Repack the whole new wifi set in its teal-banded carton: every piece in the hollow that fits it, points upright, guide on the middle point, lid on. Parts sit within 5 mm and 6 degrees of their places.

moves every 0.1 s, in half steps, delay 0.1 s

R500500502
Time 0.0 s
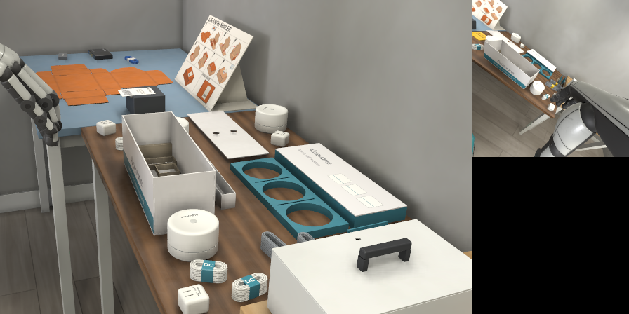C524 R408582445500600500592500540136t521485675i530648677m506649678r482650673l460647646e325511514

Ri499500500m500498500
Ri497500500m500473498r500485502l500497502
Ri494500500m501437479r501441491l502469509
Ri493500499m502424446r502417458l509424494
Rm503447440r503432425l510415454
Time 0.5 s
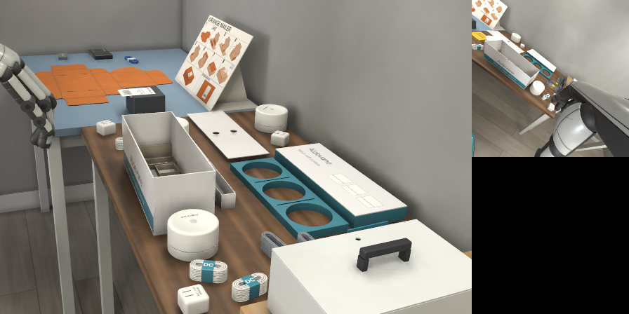C524 R408582445500600501592500540117t521484675i525648677m506598665r483605669l462625654e325511514

Rm502479458r502470436l506448436
Rm501496485l501487452
Rm500499491r501500492l500501482
Ri500501500m500500494r501500497l501502492
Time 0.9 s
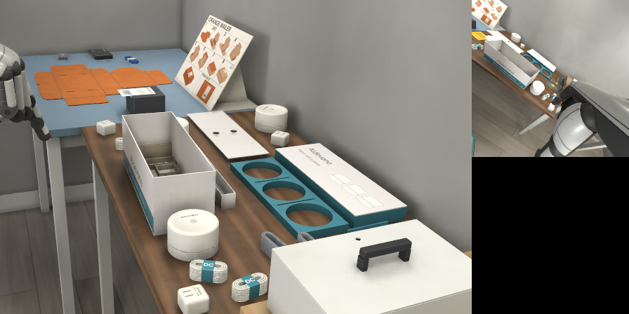C524 R408582445500600500592500540097t521484675i522643678m509562612r485557596l469554590e325511514

R512506502500506500500t500506501i500496500l501501495
R530520503500518498500t500511501i500490500
R554538504500530498500t500513501i500488500
R572550505500540496500t500513500i500489500
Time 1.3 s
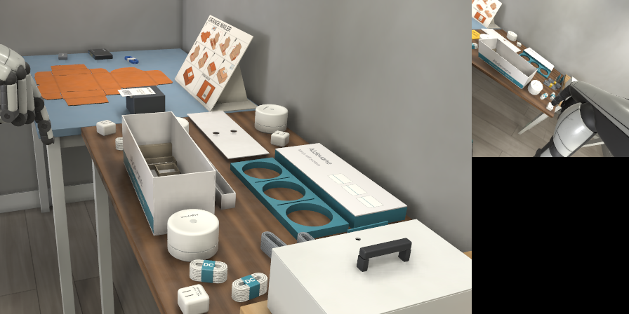C524 R413585446500600501595500531084t522493676i522635678m509562606r486557594l470555585e325511514

R586558505498548496500t500512500i500488500
R586558505498550494500t500512500i500488500
R586556507496550492500t500513500i500489500
R582554507496548492500t500512500i500489500
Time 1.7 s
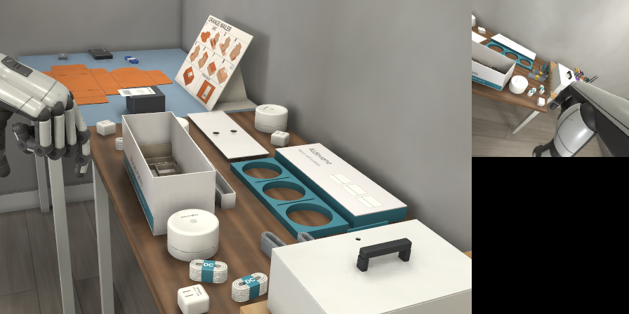C524 R431598446501600502600499496061t522509677i522620678m509562606r486557594l470555585e328511513

R576552507496544494500t500511500i500488500
R566546506496538494500t500510500i500495500
R560538506494534494500t500502500
R552532506494528494500t500506500i500490499m500500498r500501498l500500499
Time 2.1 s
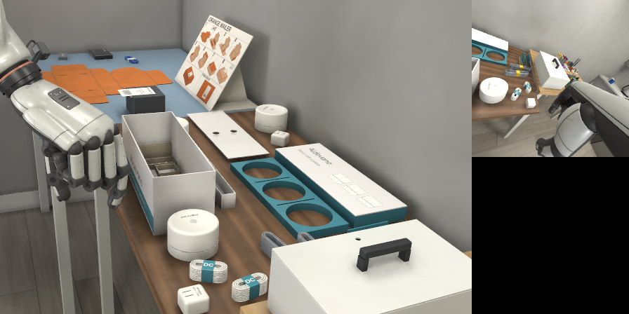C524 R446609447503600500594497466041t522523677i522609678m509562606r486557594l470555585e334512511

R548530506496526494500t500501500i500497500m500500499r500501500l501500500
R544528506496524496500t500503500i500497500
R540526506496522496500t499502500i499503500m500500501l500500501
R538524505498520496500
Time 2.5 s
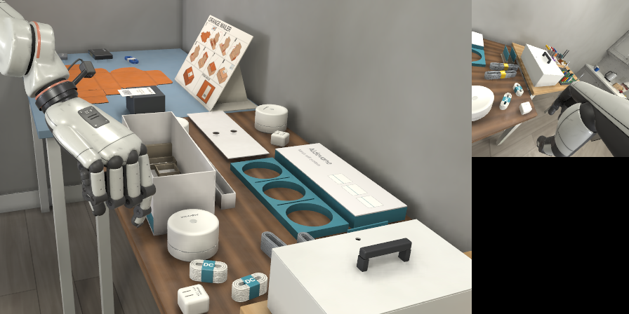C524 R457616447505600497585494448037t522525677i522604678m509562605r486557594l470555585e341514509

R538524503498520498500t500501500
R540526504498522498500
R544530504498526498500
R550534504496530498500
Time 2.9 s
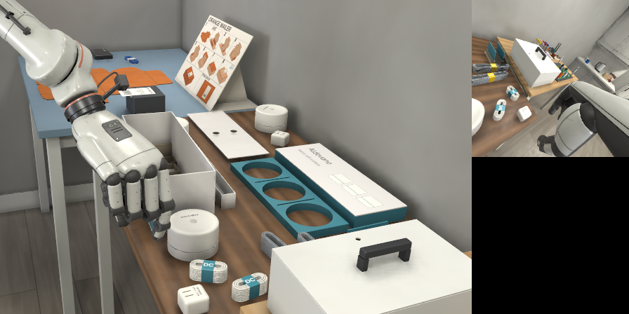C524 R465622448506600496576493435036t521527677i521606678m509562605r486557594l470555585e350517507

R560540504496534498500
R574550507496540498500
R570546505496538498500
R550534504494528498500
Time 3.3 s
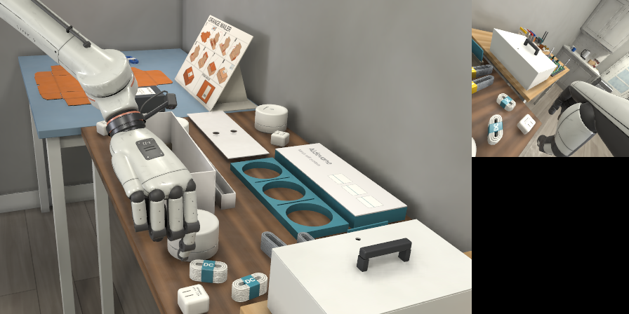C524 R480632448505600494555492417036t521527677i521606678m509562605r486557594l470555585e368526506

R530518503496518498500
R514508503498510498500
R504502500
hold
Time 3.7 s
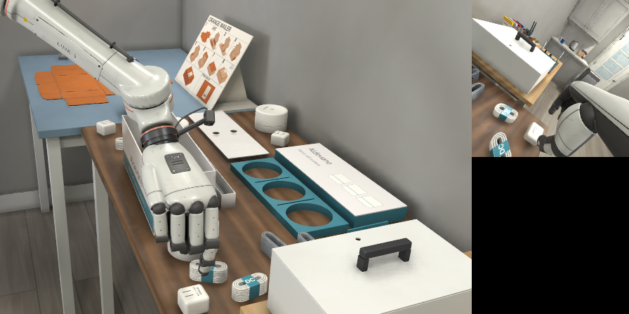C524 R486636449505599491544490411036t521527677i521606678m509562605r486557594l470555585e374530507

hold
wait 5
R496496502
hold
hold
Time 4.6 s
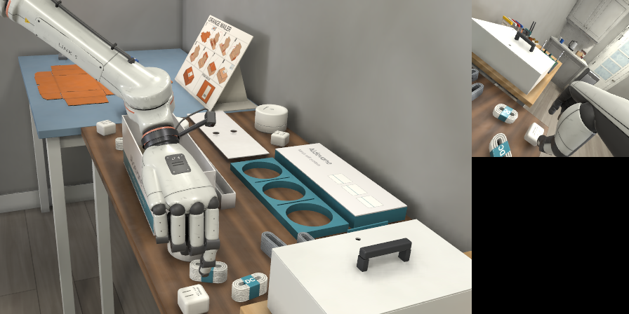C524 R486636449505599491545490411036t521527677i521606678m509562605r486557594l470555585e374530507

R498496500
hold
R498510500500502500500
R496532498500504500500
R496550496500506500500
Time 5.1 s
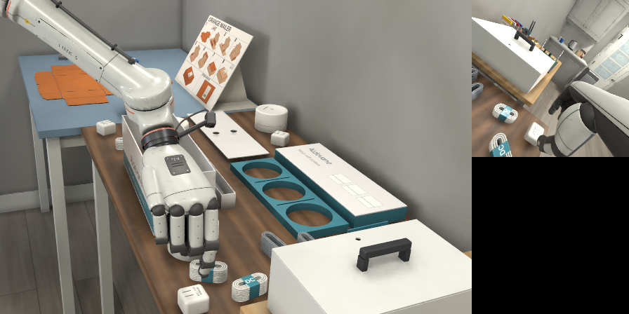C524 R486639448505599491543490410036t521527677i521606678m509562605r486557594l470555585e375531506

R496558494500506500500
R498552496
R498544498498502500500
R498532500
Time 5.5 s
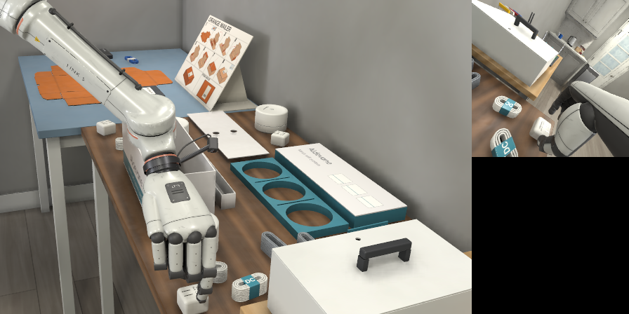C524 R486651447504599491541490409037t521526677i521606678m509562605r486557594l470555585e380536505

R498524502
R498516500
Rt500501500
hold
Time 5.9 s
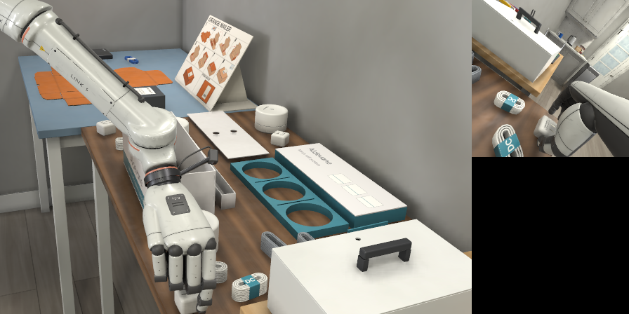C524 R486655447504599490541489409037t521526677i521606678m509562605r486557594l470555585e382537505

hold
Ri500494500
Rt500501500i500489500
Rt500505500i500497500m500500499r499500499l501500499
Rt501511499i501496499m500500496r499500496l501500496
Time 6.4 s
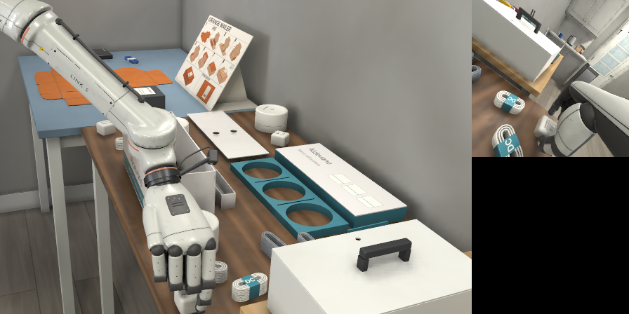C524 R486655447504599490541489409033t521526677i521599678m509562605r486557594l470555585e381537505

Rt501516498i501493498m500500495
Rt501517497i501487497m500500495r500500496l501501496
Ri501487497m500500496r500500496l501501496
Rm500500496r500501496
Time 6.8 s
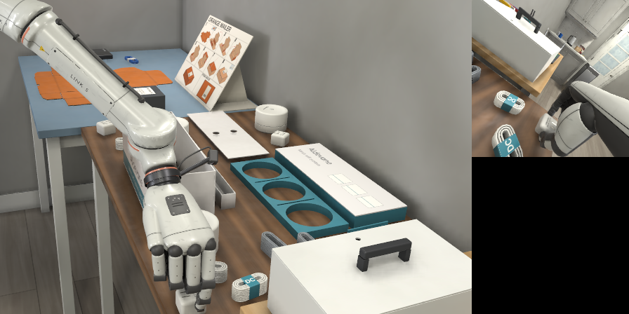C524 R486655447504599490541489409024t522535676i522598677m509562599r486557589l470556580e381537505

Rt501513498m500500496r500501496l500501497
Rm500500496r500501496l500501497
Rm500500496r500501496l500501497
Rm500500496r500501496l500501497
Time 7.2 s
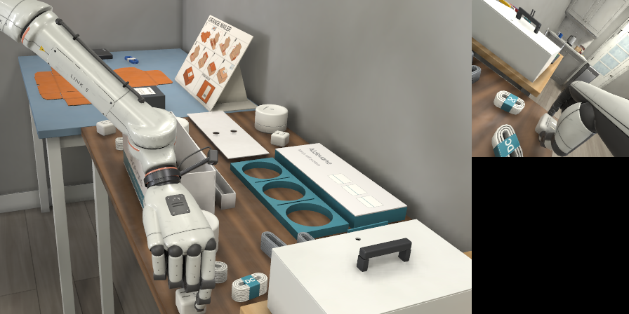C524 R486655447504599490541489409024t522535676i522597677m509562594r486558584l469558576e381537505

Rm500501496l500501497
R498488502r499502498l500501498
R498470500
R498444504
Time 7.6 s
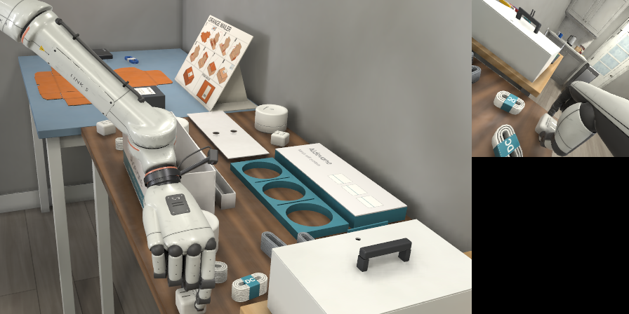C524 R486653447504599490541489409024t522535677i522597677m509563590r486560580l469559573e380536505

R496422512
R495410532498500498500m500501499r500501499
R492412556496500496500
R491416572496500496500
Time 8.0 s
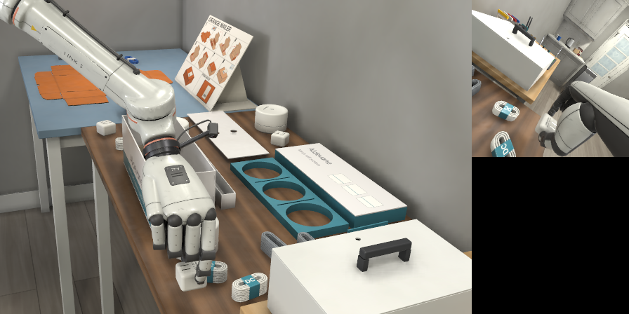C524 R485637452506599489540488409024t522535677i522597677m509564589r486560580l469559573e373529509

R491418580496500498500
R489426584496500498500
R489434592496500496500
R488450598496500494500
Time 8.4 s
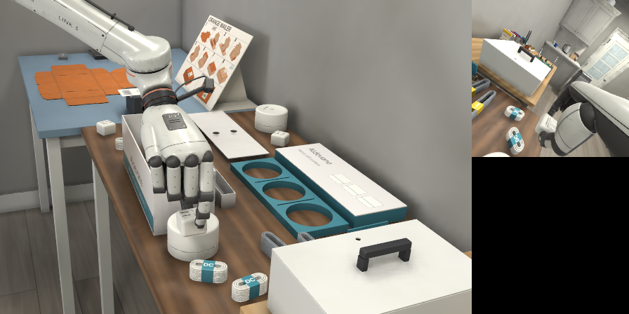C524 R484620469509598486540483410025t522535677i522597677m509564589r486561580l469559572e364522517

R488464606496500494500
R488480608496500496500
R490492610496500496500
R490500612494500496500
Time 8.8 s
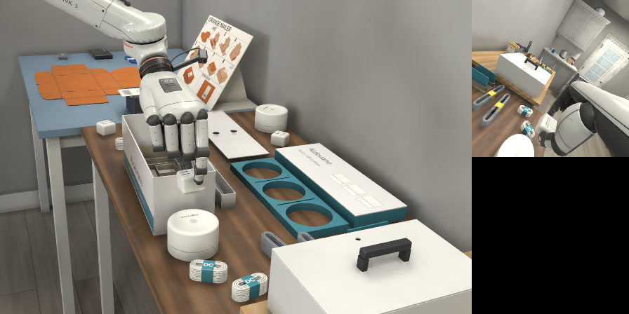C524 R482613491514597482539477411025t522535677i522597677m509564589r486561580l469559572e359520525

R488502614494500494500
R488502612496500494500
R488502612496500494500
R490502598496500496500
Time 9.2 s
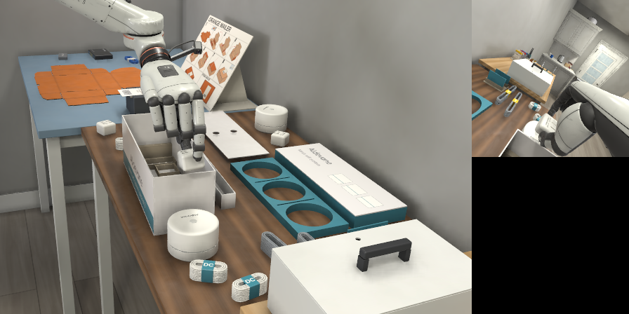C524 R480613515519595477537471412025t522535677i522597677m509564589r486561580l469559572e360521533

R493502576498500498500
R494500544500500498500
R495500522500498498500t500513497
R498500510
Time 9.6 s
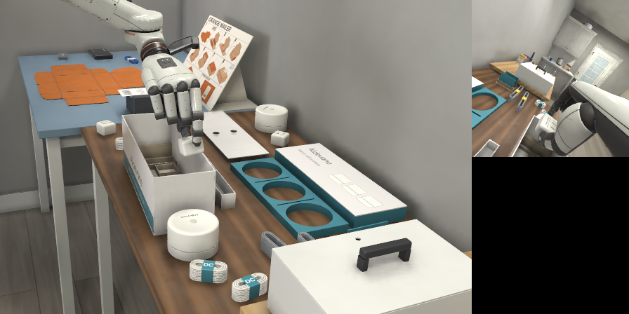C524 R479613529522594475536468412025t522535677i522597677m509564589r486561580l469559572e360522538

R500500504
hold
hold
hold
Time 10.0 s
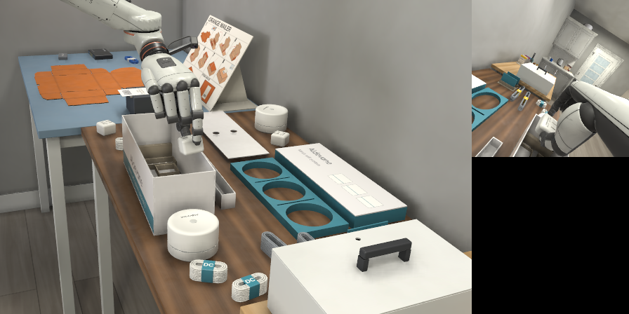C524 R479614530522594475536468412024t521535676i522597677m509564589r486561580l469559572e361522538

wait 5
R498498498
hold
hold
R500500498
R500516494498502500500
R500536492
R500560494
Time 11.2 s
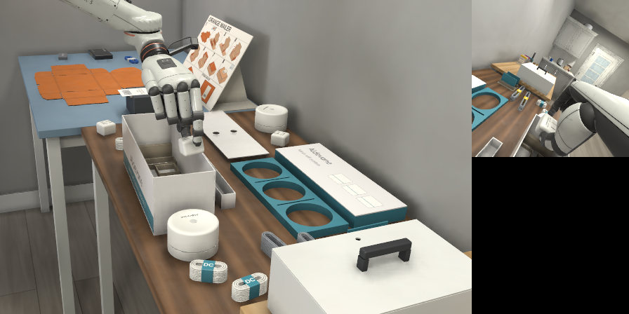C524 R479616529522594474536468412024t521535676i522597677m509564589r486561580l469559572e363523538

R498572496
R496580498
R496580498500500500500
R498574500
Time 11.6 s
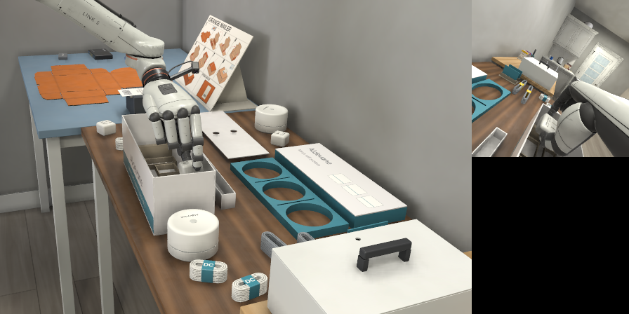C524 R480633529522594474536467412024t521535676i522597677m509564589r486561580l469559572e369528541

R498568500
R498550500
R496532498
R496518500
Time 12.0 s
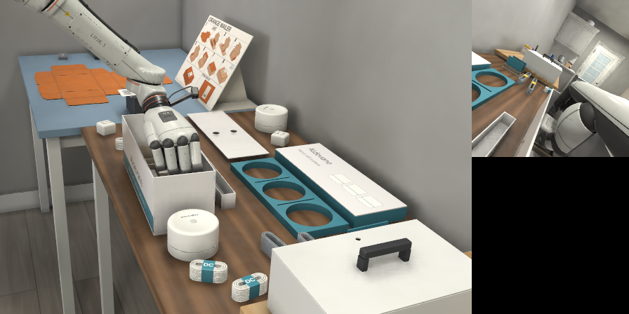C524 R480646529522594474536467412024t521535676i522597677m509564589r486561580l469559572e374532543

R496512500
R496508502
R496504500500500502500
R500504500498502506500
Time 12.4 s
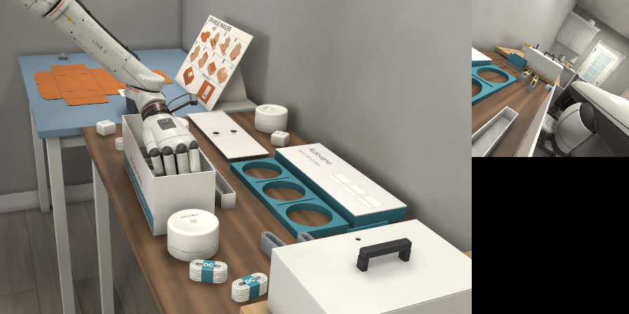C524 R479649529522594474536467413024t521535676i522597677m509564589r486561580l469559572e375533544

R504508498498502508500
R504510498498502510500
R504508498498502510500t501510498i501491499
R502504500t500503499i500497499
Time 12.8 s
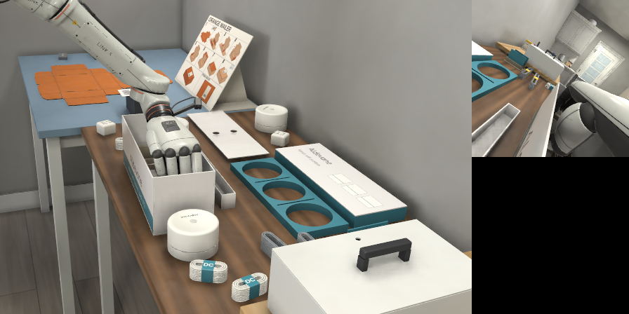C524 R480651529515595472536468412024t521535676i522597677m509564589r486561580l469559572e378537545

Rt500499500i500501500
Rt500498500
R498500498t500498500i500501500
Rt500498500i500501500
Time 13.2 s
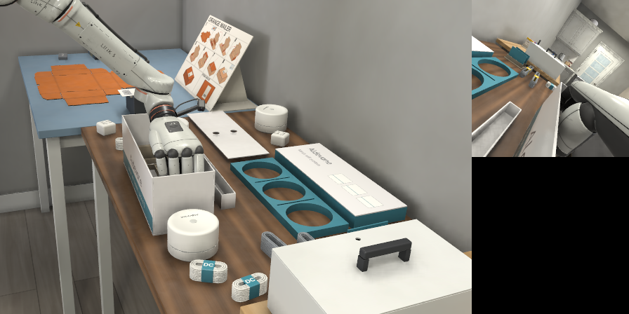C524 R480652529513595472537469413028t521533676i522599677m509564589r486561580l469559572e379537545

Ri500501500
hold
Ri500499500
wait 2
R500484498
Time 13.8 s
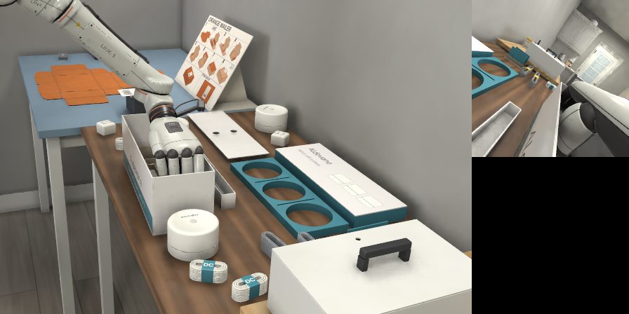C524 R480652529514595472537468413029t520532676i521599677m509564589r486561580l469559572e379537545

R500466498t501499500i500501500m500498506r500500504l501498503
R498444500i500502500m500497510r501499506l501496505
R498428500m500497511r501495507l500498507
R498416500498500500500i500502500m500500509r500498508l500499505
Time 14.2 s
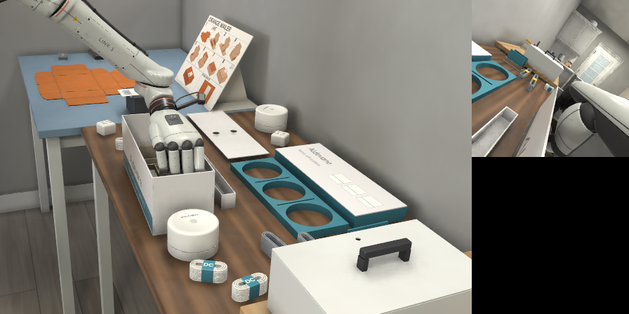C524 R480643529514595472537468413029t521531676i521601677m509561597r486560584l469556577e374532543

R498414498m500500503r499499507l501500503
R500414500m500500503l501500502
R500416498m500501503r500500503l501500502
R498430498m500501503l500500503
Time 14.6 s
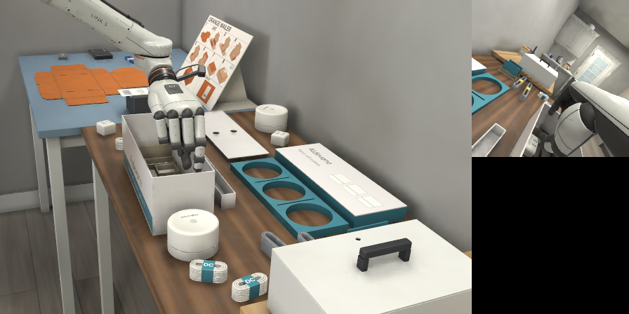C524 R480625529514595471537468413029t521531676i521602677m509561603r486557592l470556581e368527540

R498444498
R498468500l500500502
hold
hold
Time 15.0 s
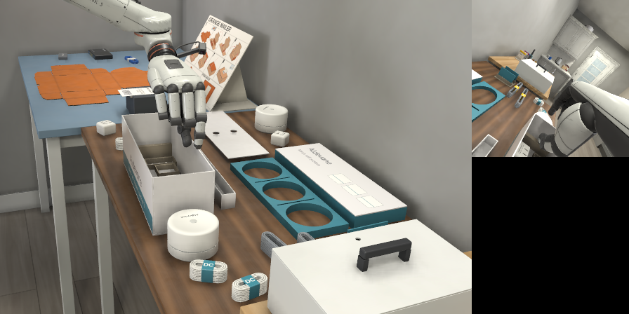C524 R480615529513595471537468413030t521531676i522603677m509562605r486557594l469556584e365525539

hold
B501500500
B507497499
B519492498
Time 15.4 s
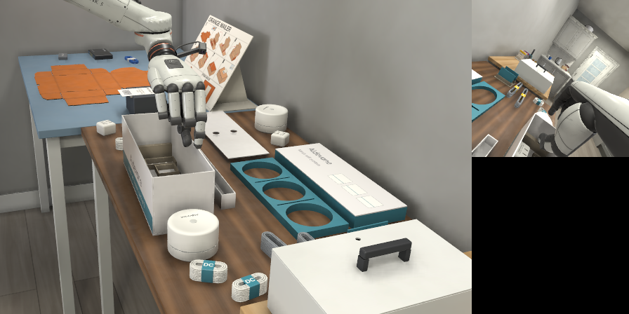C524 R480615529514595471537468413030t521531676i522603677m509562605r486557594l469556584e366525540

B533487498
B543483497
B550480496
B554479496
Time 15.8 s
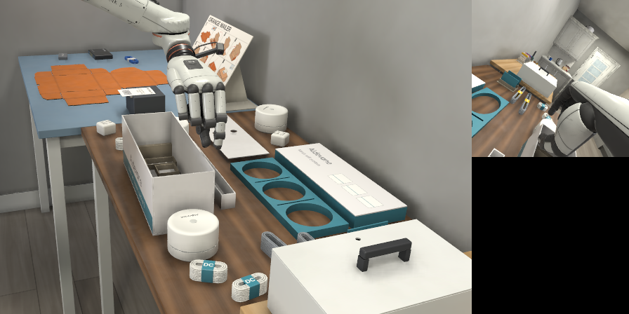C524 R496615528514595471536468413030t521531676i522603677m509562605r486557594l469556584e386525540

B554479496
B552480496
B543483496
B533487497
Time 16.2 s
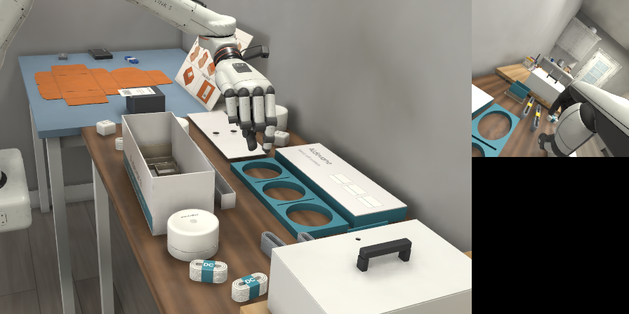C524 R522615527513595470535468412030t521531676i522603677m509562605r486557594l469556584e410525540

R496496498 B520492498
B508497499
hold
hold
